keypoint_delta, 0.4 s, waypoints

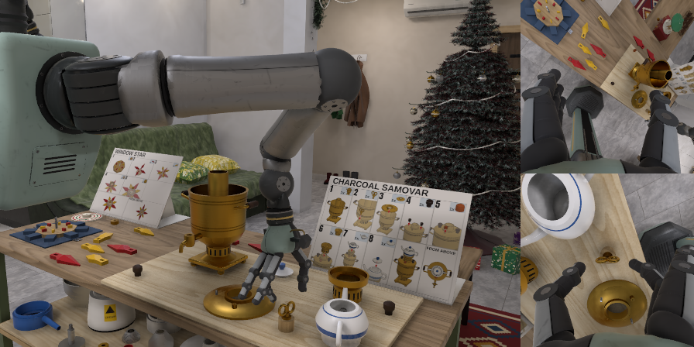R 66 431 918, 12 98 -15, -80 0 -59, 66, tips 0 -43 145, 23 99 132, 0 41 146, -23 102 129. L -560 6 1259, 29 90 32, 95 -30 -1, 126, tips 0 76 145, 23 -74 147, 0 -74 147, -23 -74 147. Base. Camera 536, 0 19 98, 100 -1 0

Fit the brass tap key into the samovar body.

R498538503500500498499499499t500499500i500504496m500500500 L500500500 B500500500
